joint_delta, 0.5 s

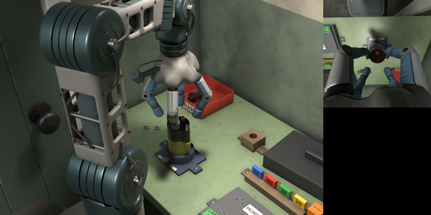R joints -2 -24 -7 118 0 69 -18, 481 129 147, 0 0 -100, 72 70 0, 66, tips 0 -43 157, 43 0 157, 0 43 157, -42 0 158. Torso joints 538. Camera -18 -542 767, 45 67 -59, 80 -60 -7

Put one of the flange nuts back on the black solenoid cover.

R498502496479499527500501t500500500i501500500m500501500r499500500
